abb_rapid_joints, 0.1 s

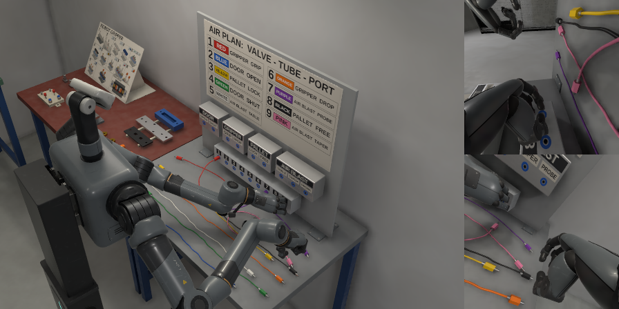R joints -7 56 -8 117 35 -60 34, 520 -381 113, 0 2 -100, 100 -7 0, 9, tips 18 28 107, 26 64 109, 6 44 75, -13 40 67. L joints 40 1 -58 53 -41 -19 22, 665 -173 86, 84 5 -54, -18 97 -19, 0, tips 17 -36 107, 25 -57 109, 6 -44 75, -13 -40 67. Torso joints 762. Base. Camera -334 -1164 1485, 47 61 -63, 79 -61 0
T_ROB_R: MoveAbsJ [-6.6,56.4,-8.3,117.1,34.9,-60.2,33.9], vmax, fine, tool0;
T_ROB_R: g_MoveTo 9.0;
T_ROB_R: Set_thumb [17.7,28.5,107.4];
T_ROB_R: Set_index [25.5,64.1,109.2];
T_ROB_R: Set_middle [5.6,43.9,75.0];
T_ROB_R: Set_ring [-13.1,40.4,66.8];
T_ROB_L: MoveAbsJ [39.9,0.6,-58.2,53.4,-41.0,-18.8,22.2], vmax, fine, tool0;
T_ROB_L: g_MoveTo 0.0;
T_ROB_L: Set_thumb [17.1,-35.9,107.2];
T_ROB_L: Set_index [24.9,-57.2,108.6];
T_ROB_L: Set_middle [5.6,-43.5,75.0];
T_ROB_L: Set_ring [-13.1,-40.4,66.6];
Set_torso [762.3];
Set_base [0.0,0.0,0.0];

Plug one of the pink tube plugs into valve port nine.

T_ROB_R: MoveAbsJ [-6.7,56.4,-8.3,117.1,34.9,-60.3,33.9], vmax, fine, tool0;
T_ROB_R: g_MoveTo 9.3;
T_ROB_R: Set_thumb [17.7,28.4,107.4];
T_ROB_R: Set_index [25.6,64.4,109.3];
T_ROB_R: Set_middle [5.6,43.9,75.1];
T_ROB_R: Set_ring [-13.2,40.3,66.9];
T_ROB_L: MoveAbsJ [41.0,3.8,-62.2,60.5,-29.7,-24.2,17.3], vmax, fine, tool0;
T_ROB_L: g_MoveTo 8.2;
T_ROB_L: Set_thumb [17.1,-28.7,107.2];
T_ROB_L: Set_index [25.8,-63.5,108.5];
T_ROB_L: Set_middle [5.6,-43.5,75.1];
T_ROB_L: Set_ring [-13.1,-40.4,66.7];
Set_base [0.1,0.0,0.0];
